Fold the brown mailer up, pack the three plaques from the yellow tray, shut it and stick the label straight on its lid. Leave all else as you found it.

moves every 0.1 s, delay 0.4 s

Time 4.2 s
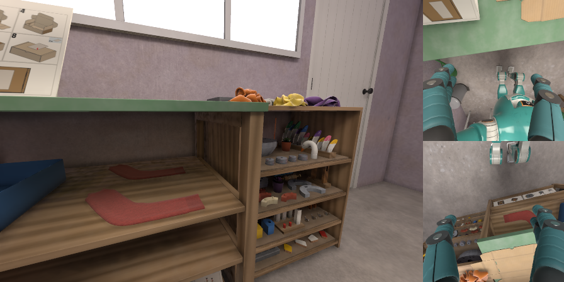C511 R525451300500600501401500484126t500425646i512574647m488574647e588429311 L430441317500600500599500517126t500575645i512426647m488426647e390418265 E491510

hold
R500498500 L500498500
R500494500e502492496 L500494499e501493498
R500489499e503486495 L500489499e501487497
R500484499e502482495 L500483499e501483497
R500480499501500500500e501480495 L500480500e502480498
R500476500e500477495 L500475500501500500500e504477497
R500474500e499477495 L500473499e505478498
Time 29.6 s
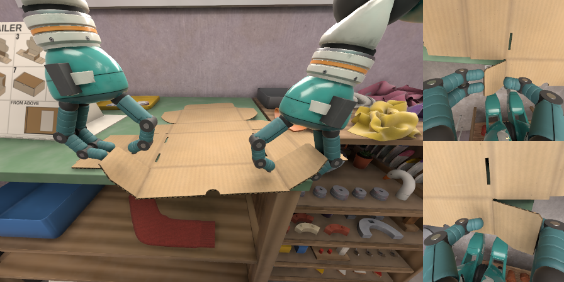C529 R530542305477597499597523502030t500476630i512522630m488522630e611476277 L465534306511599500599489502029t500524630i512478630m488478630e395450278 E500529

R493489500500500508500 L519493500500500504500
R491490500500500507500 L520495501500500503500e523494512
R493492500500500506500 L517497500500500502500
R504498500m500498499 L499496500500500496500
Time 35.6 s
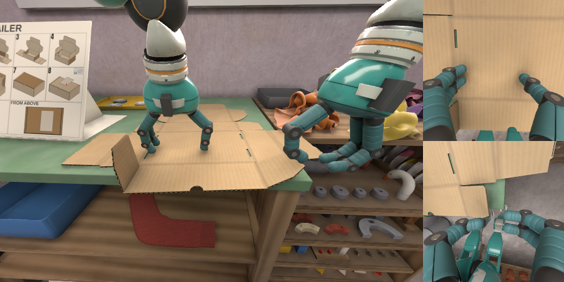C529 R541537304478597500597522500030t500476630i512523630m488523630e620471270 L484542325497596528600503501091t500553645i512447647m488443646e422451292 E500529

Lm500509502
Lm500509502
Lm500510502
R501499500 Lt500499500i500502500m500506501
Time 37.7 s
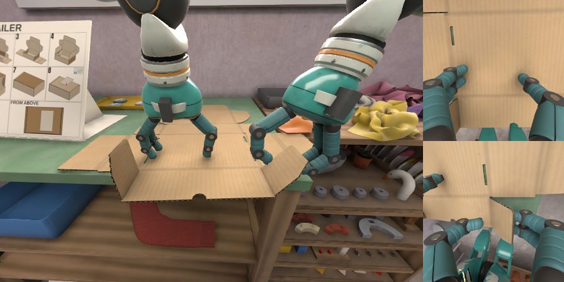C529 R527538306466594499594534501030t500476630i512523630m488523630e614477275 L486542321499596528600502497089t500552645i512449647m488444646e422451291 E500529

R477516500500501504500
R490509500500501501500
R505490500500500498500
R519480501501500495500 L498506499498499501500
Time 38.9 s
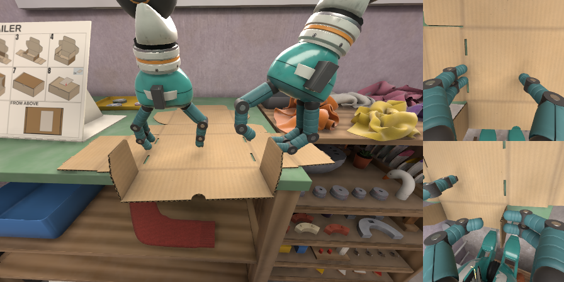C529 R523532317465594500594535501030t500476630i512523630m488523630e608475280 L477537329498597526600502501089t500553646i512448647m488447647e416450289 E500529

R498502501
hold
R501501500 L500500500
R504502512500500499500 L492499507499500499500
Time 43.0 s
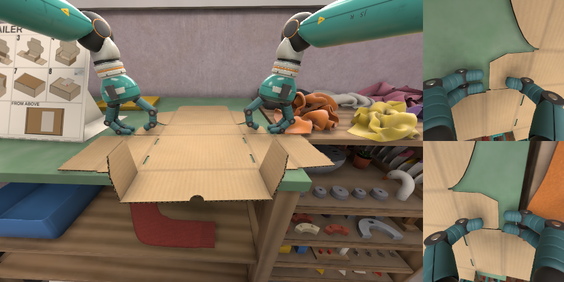C529 R538546356481598500598519502030t500476630i512523630m488522630e584480291 L449547353519598500598481502032t500527630i512478629m488478630e409468288 E500529

R488503499i500500502 L514503500i500495503m500495503
R489501500 L514502499
R492493500500500499500 L510495499500500501500i500498503
R492485500500500498500i500499501 L508487499500501502500i500501502m500501502e504487502
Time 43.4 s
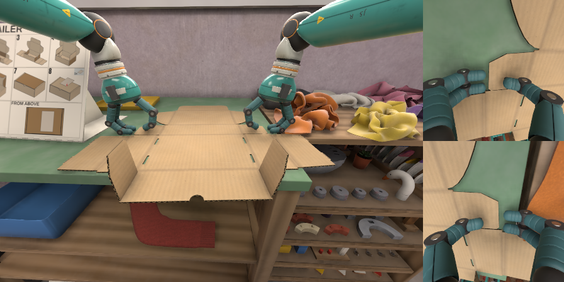C529 R537546356481598500598519502030t500476630i512523630m488523630e583480292 L450547353519598500598481503028t500524629i512478629m488478629e410468289 E500529

R492479500500499497500 L509480500500501502500i500504501m500504501
R490476500500499497500i500495499m500495499 L511476500500500502500i500506499m500506499
R487479499500500497500i500494498m500494498 L514480499499500503500i500508498m500508498
R485483499500500497500 L515484500499500503500i500509497m500509497
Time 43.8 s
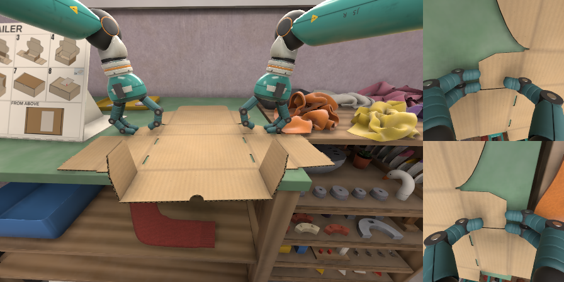C529 R535545356483598500598517501033t500476630i512526632m488526632e582479292 L453546353517599500599483503035t500524630i512472632m488472632e411467289 E500529

R488491499i500493497m500494497 L512491500500501502500i500509497m500509497
Rm500494498 L508497499i500509497m500509497
Ri500498499m500498499 Li500503499m500503499
Ri500502501m500501501 Li500499500m500499500
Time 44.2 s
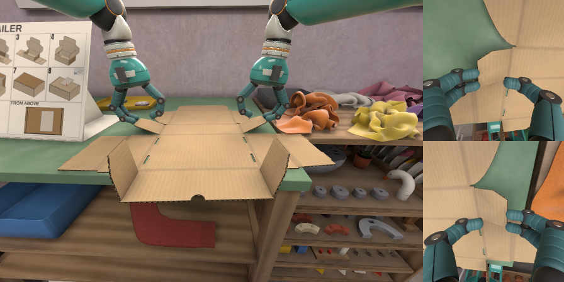C529 R531535356488599500599512501033t500476630i512526632m488526632e578472294 L457536353512599500599488503035t500524630i512471633m488472633e415460290 E500529

R500499500m500502501 Lm500497500
Rm500502501 L500501500i500498500
R507505501500499502500i500501500 L492506501500499497500
R519513504499499507500 L478514502500499493500
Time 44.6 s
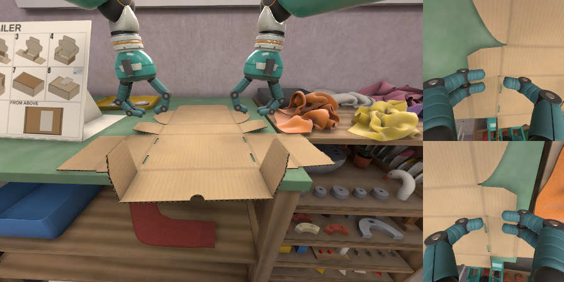C529 R529533355489599500599511502028t500476630i512520630m488520630e577472294 L459534353511599500599489502027t500524630i512480630m488480630e416459290 E500529

R522520504499500508500 L474521502500499492500
R515523502 L484524501
R504519501 L497520500
R495510500 L506511500
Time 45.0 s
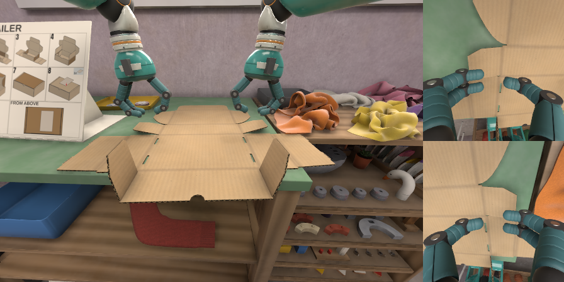C529 R531535356486599500599514503030t500476630i512523631m488522631e580474293 L457536353514599500599486503029t500524630i512478630m488477630e412461289 E500529

R490499500 L509499500
R490490500 L510488500
R490485499 L511483500
R490483499 L511482500
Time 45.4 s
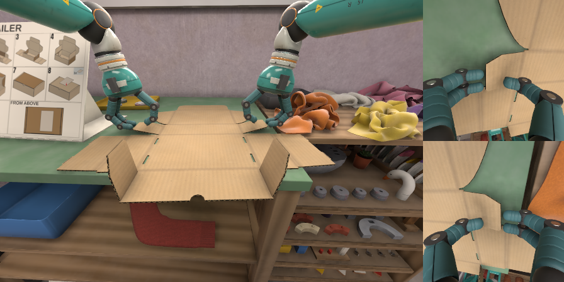C529 R536542357481598499598519502030t500476630i512523631m488522631e582478292 L451544353519598500598481503030t500524630i512477630m488477630e409466288 E500529

R488483500 L512483500
R486484500 L514484500
R488489500 L512489500
Rm500500499 Lm500501500
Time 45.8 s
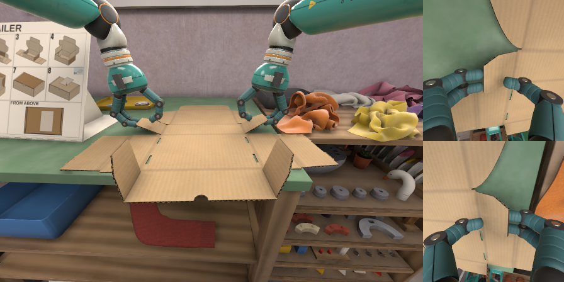C529 R532539357481598499598519502030t500476630i512523631m488523631e580476293 L455540353519598501598481503030t500524630i512477631m488477630e411464289 E500529

hold
hold
L500500500
Rm500499500
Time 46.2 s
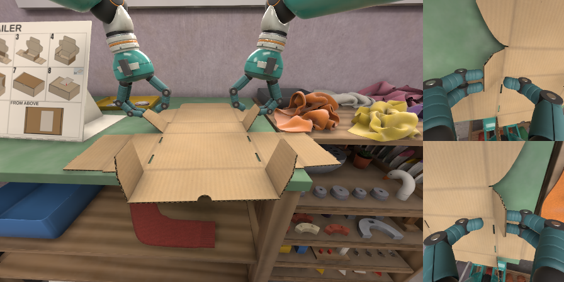C529 R527533357481598499598519502030t500476630i512523631m488523631e577473294 L460534353519598501598481503030t500524630i512477631m488477630e413461290 E500529

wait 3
R498501499500500501500 L509497500500500499500
R496501499500500503500 L518496500500500497500
R492500499500500507500m500499500 L522497500500500493500
R487498499500500511500 L521501500500500489500
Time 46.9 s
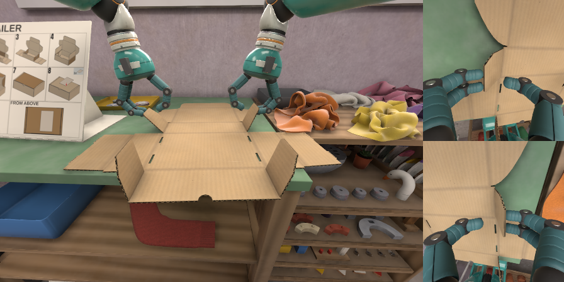C529 R527532357481598499598519502031t500476630i512523631m488523631e577473294 L461534353519598501598481503030t500524630i512477631m488477631e414461290 E500529

R482500499500500514500 L521504500500500486500
R480504499499500515500 L521507500500500485500
R477510500499500514500 L523511501500500486500
R475515500500500512500 L525515501500500488500e505517502
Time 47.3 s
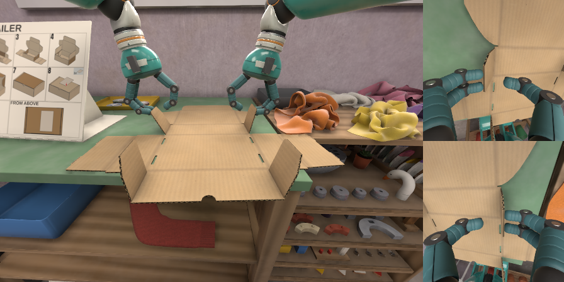C529 R525533356476597499597524502031t500476630i512523631m488523631e578474293 L467532354524597501597476503030t500524630i512477631m488477631e415461290 E500529

R478517499500500508500 L522518501501500493500
R486515499 L514516500501500497500
R505497501500500498500 L495497500500500502500
R523480499501500494500m500501500 L476479498500500506500
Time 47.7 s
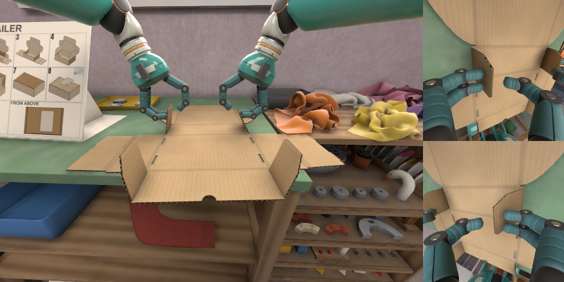C529 R514535356455589498589545502030t500476630i512523631m488523631e578482292 L478536354545589501589455503030t500524630i512477630m488477630e415470291 E500529

R533479488501500491500 L468478487500500508500
R534490475500500490500 L468490473499500510500
R533498467500500491500 L468499465499500509500
R534500465500500492500 L467501463499500508500
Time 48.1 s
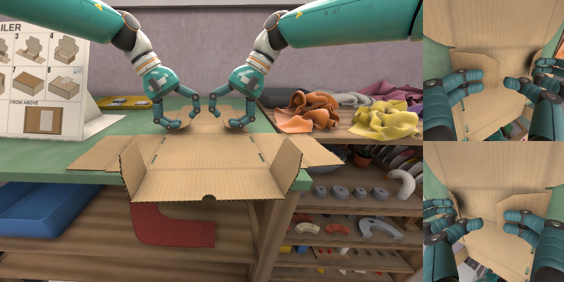C529 R512536356453588498588547502030t500476630i512523631m488522631e579481292 L480538354547588501588453503029t500524630i512477630m488477630e414468290 E500529

R541503470499500492500 L461503468499500508500
R547505477499500492500 L454504475499500508500
R550506481499500492500 L451506479499500508500e474489478
R550508483500499492500 L451508481499501508500e476491478
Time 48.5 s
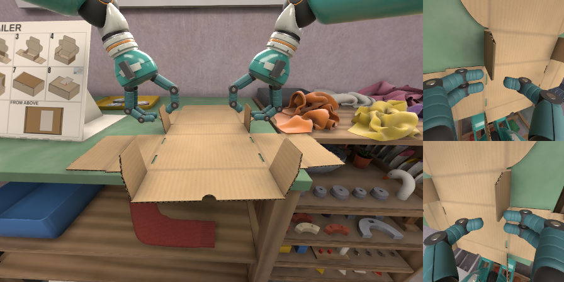C529 R527532345465594500594535502030t500476630i512523631m488523631e597477286 L466534342535594501594465503030t500524630i512477630m488477630e400460283 E500529

R546510487500499495500 L455510485500501505500e479496480
R540515490499500497500 L460515489499500503500
R525509496 L475510495
L491504499500500501500
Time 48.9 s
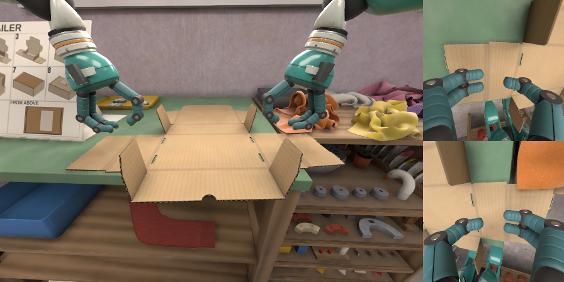C529 R545534336475597499597525502030t500476630i512523631m488523631e608474280 L449536332525597501597475503030t500524630i512477630m488477630e391456276 E500529

hold
L501500500
R500501500
hold
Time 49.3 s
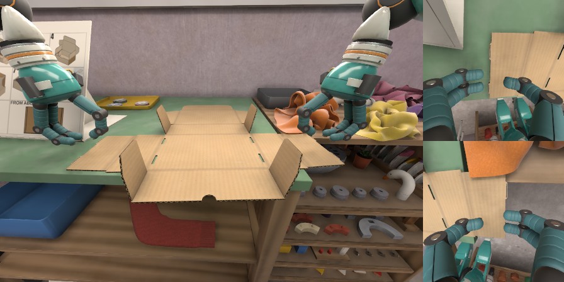C529 R561539332480598499598520502030t500476630i512523631m488523631e617474273 L432540327520598500598480503030t500524630i512477630m488477630e383456269 E500529

R501504500 L502504500
R504511501 L505511501
R505516502 L506517501
R502515502 L506517501
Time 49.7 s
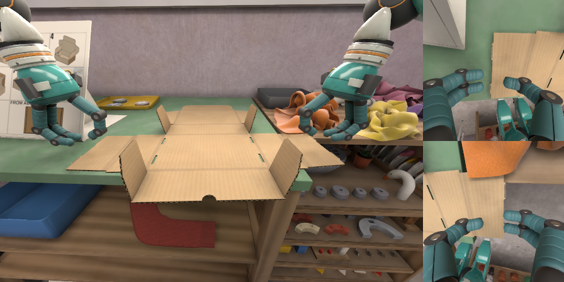C529 R562539332481598499598519502030t500476630i512523631m488523631e617474273 L432540327519598500598481503030t500524630i512477630m488477630e383456269 E500529

R498511501 L506511500
R494505500e497499503 L507505500
R492502499 L509504499i500499501m500499501
R491500500 L510504499
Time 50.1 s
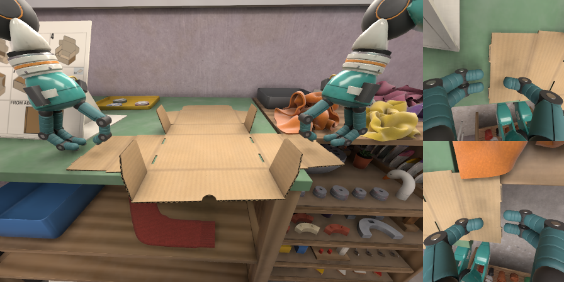C529 R563543332481598499598519502030t500476630i512523631m488523631e617476273 L434544327519598500598481503030t500524630i512477630m488477630e384458270 E500529

R490500500 L506504499
R486499500m500499500 L500504499i500500502
R484498500 L498503499m500501502
R484496500i500494499m500494499 L502500499
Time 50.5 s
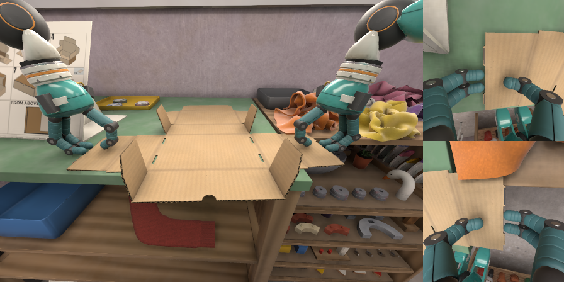C529 R561546332481598499598519502031t500476630i512523631m488524631e615476274 L437546328519598501598481503029t500524630i512477629m488477630e386459272 E500529

R486491500500499500500 L507495499499500500500i500501502
R488486500500499498500i500491498m500491498 L509489499499500501500i500503501
R489482500500499497500i500489497m500489497 L511484500500501502500i500506499m500506499
R488481500501499497500i500488496m500488496 L512481500501501503500i500510498m500510498
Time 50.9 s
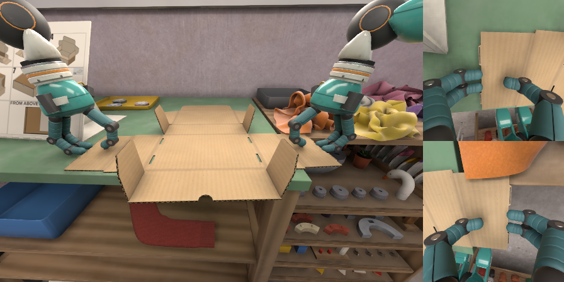C529 R557546332481598499598519502036t500476630i512529632m488529632e613476275 L436546328518598501598482503032t500524630i512475630m488475630e386459272 E500529

R486483499500499497500i500487496m500487496 L515482500500501503500i500512496m500512496
R484486500500499497500i500487496m500487496 L517485501500501502500i500513496m500513496
R485491500m500488496 L516490501500500501500i500515495m500514495
R489498500i500490497 L513496500i500516494m500515494
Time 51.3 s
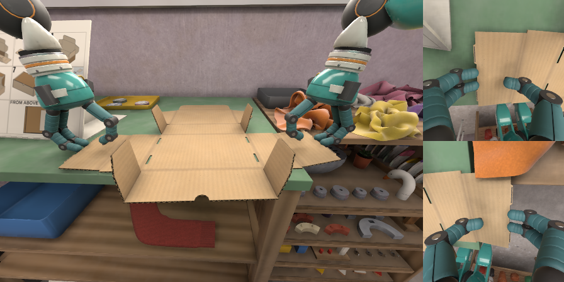C529 R555540332486599499599514502036t500476630i512529632m488529632e612473277 L437541327514599500599486503038t500524630i512469634m488469634e387456272 E500529

R493503500499500501500 Li500516494m500516494
Ri500495500m500495500 Li500515495
Ri500498502m500497501 Lm500512497
Ri500500503m500499502 L509505500
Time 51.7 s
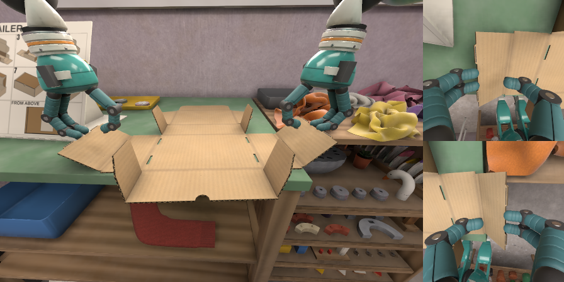C529 R552533333490599500599510502028t500476630i512521629m488521629e609470280 L440535328509600501600491504036t500524630i512471632m488471632e389453274 E500529

Ri500501504m500501503 Li500507501m500507501
Ri500502505m500502504 Li500504503m500504503
Ri500503505m500502504 Li500502504m500502504
Ri500503504m500502503 L506508500499501499500i500499505m500499505
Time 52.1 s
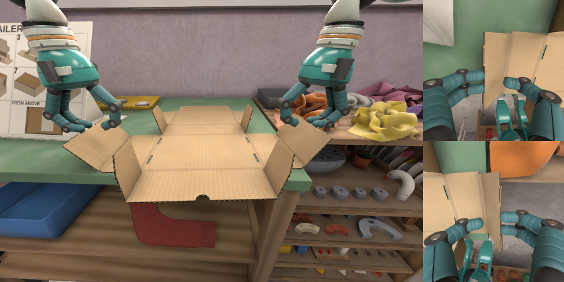C529 R551533333490599500599510502024t500476630i512517627m488517627e609470280 L440534328509600501599491504026t500524630i512480627m488480627e389453274 E500529

Rm500501502 Li500497506m500497506
R494503500 L508507500i500496507m500495507
R490499500500499499500 L514502500499501501500i500495507m500495507
R486495501i500497500m500496499 L520498501499501502500i500497506m500496506e514494510
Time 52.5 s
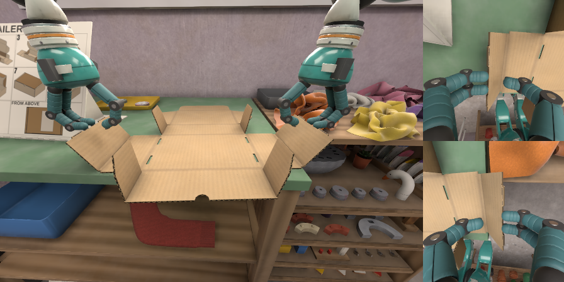C528 R551533333490599500599510502028t500476630i512521630m488521630e609470280 L441534328510600501599490504022t500524630i512485625m488485625e389453274 E500529

R484495501499499498500 L524498501499501502500i500499504
R486495501499499498500 L521499500500500502500
R492492501i500497500m500496499 L508497500i500502502
R497487501500500500500i500497500 L499493499499501499500
